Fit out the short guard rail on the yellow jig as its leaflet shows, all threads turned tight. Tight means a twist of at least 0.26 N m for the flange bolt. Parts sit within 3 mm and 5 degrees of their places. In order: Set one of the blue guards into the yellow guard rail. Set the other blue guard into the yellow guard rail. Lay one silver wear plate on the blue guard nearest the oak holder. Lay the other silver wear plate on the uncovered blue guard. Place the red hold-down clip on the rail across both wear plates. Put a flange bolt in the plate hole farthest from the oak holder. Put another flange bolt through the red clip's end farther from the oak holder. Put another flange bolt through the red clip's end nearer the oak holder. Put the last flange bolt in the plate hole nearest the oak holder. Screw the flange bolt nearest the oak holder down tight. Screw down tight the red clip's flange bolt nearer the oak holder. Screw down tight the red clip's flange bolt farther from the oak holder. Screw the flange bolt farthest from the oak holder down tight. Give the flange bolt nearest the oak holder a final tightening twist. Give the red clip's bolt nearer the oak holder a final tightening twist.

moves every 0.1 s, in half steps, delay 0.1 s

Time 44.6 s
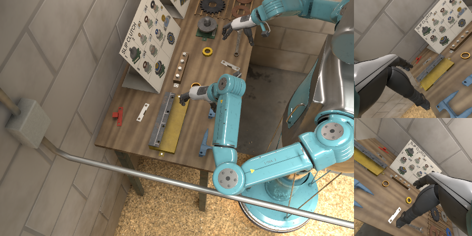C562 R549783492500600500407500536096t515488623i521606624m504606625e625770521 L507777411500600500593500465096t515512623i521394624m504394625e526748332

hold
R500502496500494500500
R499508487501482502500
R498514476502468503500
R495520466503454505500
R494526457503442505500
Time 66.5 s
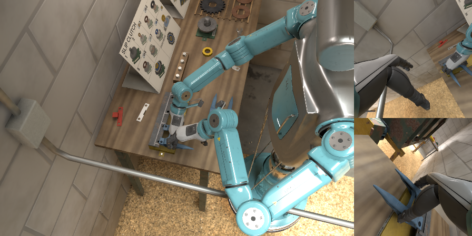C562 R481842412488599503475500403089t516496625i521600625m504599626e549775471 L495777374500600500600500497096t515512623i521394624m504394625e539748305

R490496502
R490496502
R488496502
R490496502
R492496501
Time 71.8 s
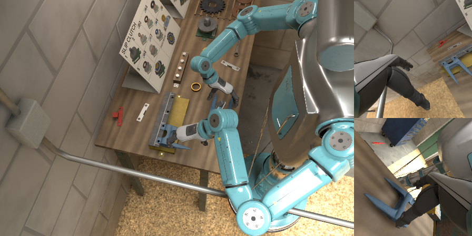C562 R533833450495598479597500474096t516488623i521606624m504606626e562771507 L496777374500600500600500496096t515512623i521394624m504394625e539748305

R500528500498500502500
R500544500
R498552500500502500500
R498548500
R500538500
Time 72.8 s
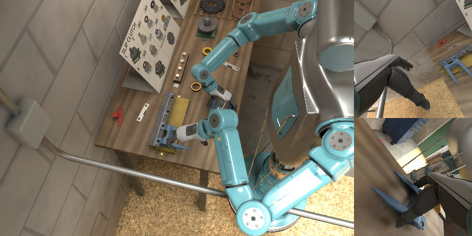C562 R533848450494598479596500473096t516488623i521606624m504606626e563776502 L496777374500600500600500496096t515512623i521394624m504394625e539748305

hold
Rt499503501i500493502m500498500
Rt499508501i500491501m500492499
Rt500511501i500492501m500489500
Rt500506500i500500501m500489500
Rt500511503i500492502m500499501
Rt500524504i500483503m500495501
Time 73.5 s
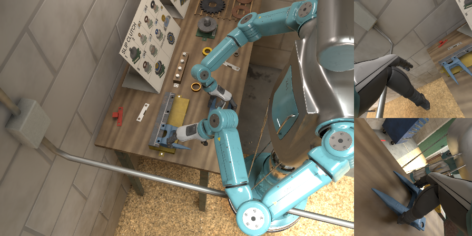C562 R533848450494598479596500473091t515493624i521600625m504599625e563776502 L496777374500600500600500497096t515512623i521394624m504394625e539748305

R500496500t500536502i499476502m500491501
R500484500
R500464498m500490500
R496436499500504500500t501533501
R489420498500512498500
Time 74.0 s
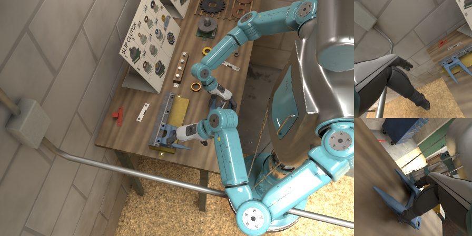C562 R533845450494598479596500473087t515497625i521598626m505599626e563775503 L495777374500600500600500497096t515512623i521394624m504394625e539748305

R473426499501532496500t501516496i500488498m500493499
R459442498503550493500t499485498i501506498m500494500
R461468497503548493500t499476499i501514498m500501500
R477490498502526498500t499474500i501516499m500506500
hold
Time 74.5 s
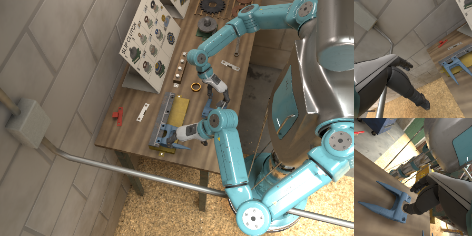C562 R526828450491598483584498445053t515516625i521582626m505586626e563770508 L495777374500600500600500497096t515512623i521394624m504394625e539748305

Ri500504500
R500500500
R502500502500492500500t500494500i500506500m500506500
R504502501498480502500t500489499i500508500m500511500
R505510503497472505500t500487498i500512499m500513500
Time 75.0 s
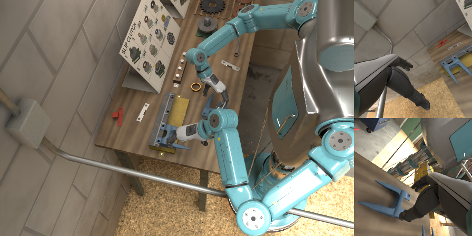C562 R525828450491598483583498445078t515500625i521593625m505593625e563770508 L496777374500600500600500497096t515512623i521394624m504394625e539748305

R505518505497466505500
R505522503498474502500i500505499
R502522500
R500516500
hold
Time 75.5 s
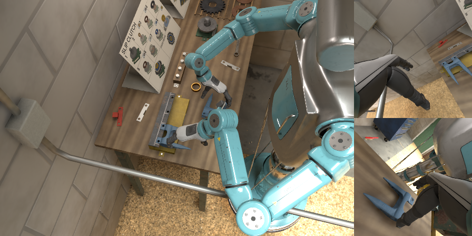C562 R526832450492598480593500464096t515488623i521606624m504606625e561771505 L495777374500600500600500497096t515512623i521394624m504394625e539748305

hold
hold
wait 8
R502514500500498500500
R502530500
R504544499500498500500
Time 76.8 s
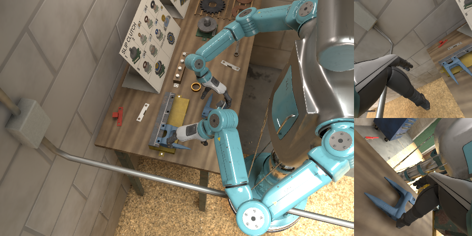C562 R526834450492598480593500464096t515487623i521606624m504606625e561772504 L496777374500600500600500497096t515512623i521394624m504394625e539748305

R504552501500498502500
R502548500
R500538500
R500526500
R502516500
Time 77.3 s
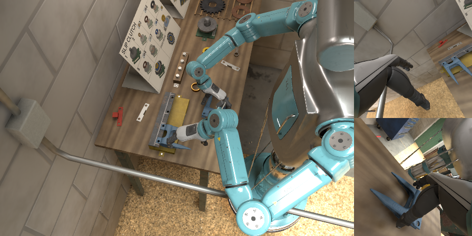C562 R527846450492598480594500465096t515487623i521606624m504606625e561775500 L496777374500600500600500497096t515512623i521394624m504394625e539748305

R500508500
R500502500
hold
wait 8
Rt500511502i500495501m500495500
Ri500490501m500490500
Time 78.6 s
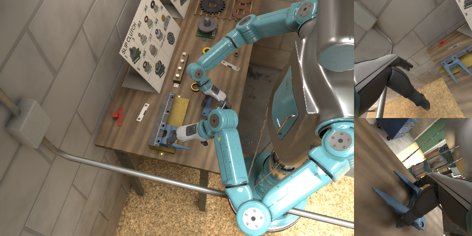C562 R527848450492598480594500465096t515488623i521606624m504606625e561776499 L496777374500600500600500497096t515512623i521394624m504394625e539748305

Ri500488501m500488500
Rt500506501i500497501m500501500
Rt501520503i499491503m500498501
Rt501534502i499483503m500494501
R502494500t501536501i499478503m500490501
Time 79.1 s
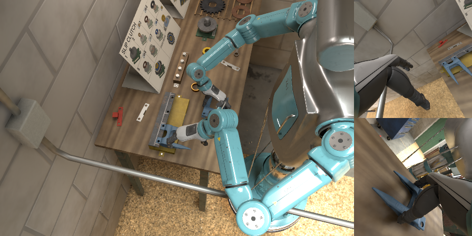C562 R527848450492598480594500465091t515495624i521601625m504601626e561776499 L495777374500600500600500497096t515512623i521394624m504394625e539748305

R502478500t501535500i499476503m500489500
R500454500t501534500
R494430499500504500500
R487416498500518498500
R473422497501536496500
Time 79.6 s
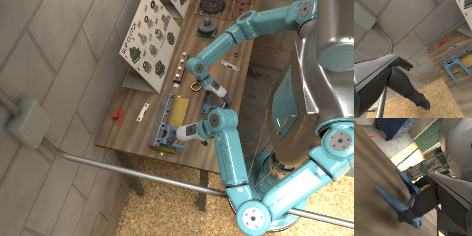C562 R526838450492598480593500463089t515497625i521601625m504600626e562774503 L495777374500600500600500496096t515512623i521394624m504394625e539748305

R463444497503550493500
R454470494503560493500e500492510
R452490495503566493500e501498506
R452496495503566493500e505500503
R452498495503566493500e507502503
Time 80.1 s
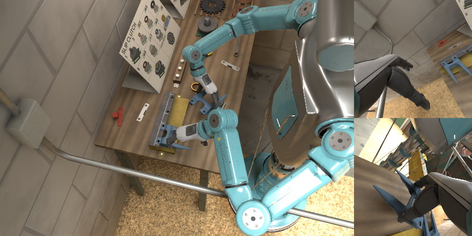C562 R515828449489599488562497421089t515497625i521601625m504600626e562771507 L495777374500600500600500497096t515512623i521394624m504394625e539748305

R452498493503566493500e504504501
R452496493503564493500e504504501
R450496493503564493500e502504500
R452502495503564493500e501506496
R454510494503562495500t499533499e502508491
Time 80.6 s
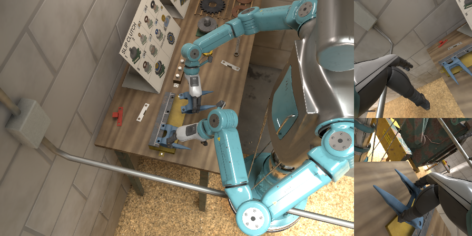C562 R502829448492600498505498400089t515497625i521601625m504600626e563772507 L495777374500600500600500497096t515512623i521394624m504394625e539748305

R462526495503550495500e501512486
R479548498502528498500e501518482
R494554499500510500500e503518481
R500538500
R502518500t502533500i500476502
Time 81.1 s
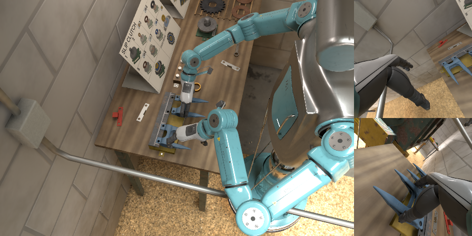C562 R495839448495600501475500403088t513497624i521601625m504600626e563775502 L495777374500600500600500497096t515512623i521394624m504394625e539748305

R502506500
hold
hold
hold
hold
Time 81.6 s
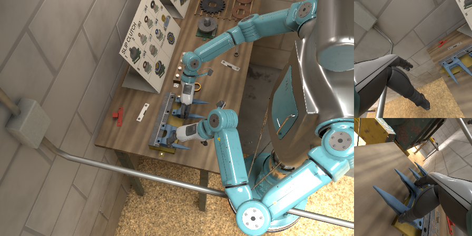C562 R495841448495600501475500403088t514496624i522600625m505600626e563776501 L495777374500600500600500496096t515512623i521394624m504394625e539748305

R498498500500502502500
R496500501503502507500t503534500
R494502503504502509500
R493502503502502510500
R490500502
R490498502
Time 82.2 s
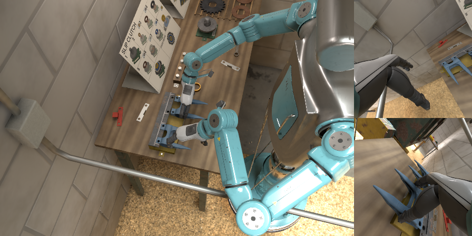C562 R494842449489599503473500404088t515496624i522600625m505600626e564777502 L495777374500600500600500497096t515512623i521394624m504394625e539748305

R488496502
R488496502
R488496502500500502500
R491496504
R491496504
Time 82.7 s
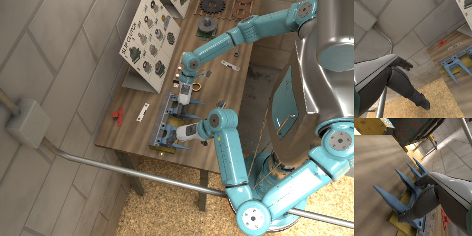C562 R491842449488599503473500404088t515496624i522600625m505600626e563777500 L495777374500600500600500497096t515512623i521394624m504394625e539748305

R488496502
R488498502
R492498501
R494496501
hold
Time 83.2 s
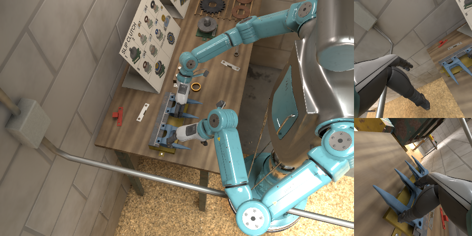C562 R488842450488599503473500404088t516496624i522600625m505599626e561776499 L495777374500600500600500497096t515512623i521394624m504394625e539748305

hold
R500498500500500500500
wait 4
R500496500
hold
hold
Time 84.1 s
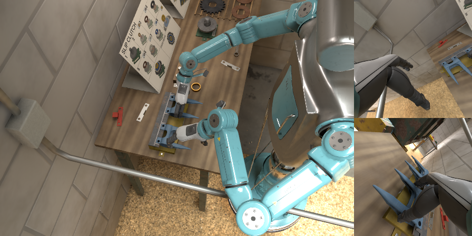C562 R488842450488599503474500404088t516496624i522600625m505599626e561776498 L495777374500600500600500497096t515512623i521394624m504394625e539748305

hold
R500500500t500521501i499486502m500494500
Rt500503500i500498500m500499500
Rt500499500i500501500m500501500
Rt500499500i500501500m500501500
Rt500499500i500501500m500502500
Rt500499500i500501500m500503500
